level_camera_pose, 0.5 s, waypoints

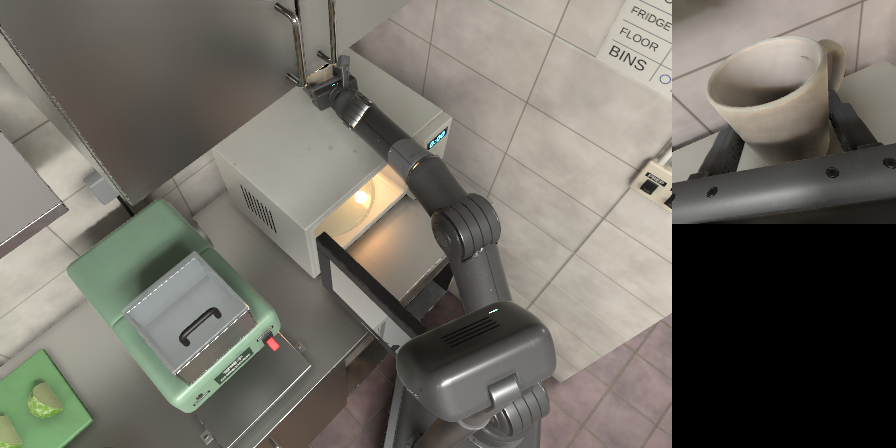R -84 959 989, -48 26 84, 87 0 50, 77. Camera 2139, -3 87 49, 100 4 0
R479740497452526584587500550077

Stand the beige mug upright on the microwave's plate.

R480732495452526584587500550064
